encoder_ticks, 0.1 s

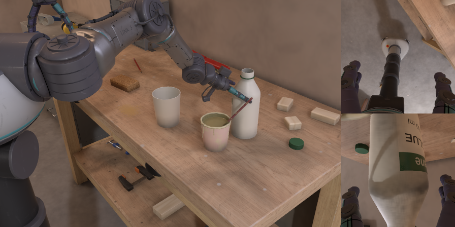R joints 100 13 -22 68 -101 -22 58, 429 -472 143, 35 -73 -58, 90 44 -1, 83, tips 0 -53 95, 8 53 95, -8 53 95. L joints 128 7 83 89 128 89 -11, 275 -26 378, 0 0 -100, 0 -100 0, 83, tips 0 50 96, 8 -49 97, -8 -49 97. Torso joints 489. Camera -460 -430 600, 85 15 -51, 15 -99 -5
3185,2200,1795,2823,902,1800,2704,83,0,-53,95,8,53,95,-8,53,95,3504,2127,2989,3055,3501,3065,1922,83,0,50,96,8,-49,97,-8,-49,97,489

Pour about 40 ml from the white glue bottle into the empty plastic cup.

3133,2228,1812,2739,959,1804,2633,83,0,-53,94,8,52,95,-8,52,95,3504,2127,2989,3055,3501,3065,1922,83,0,50,96,8,-49,97,-8,-49,97,489
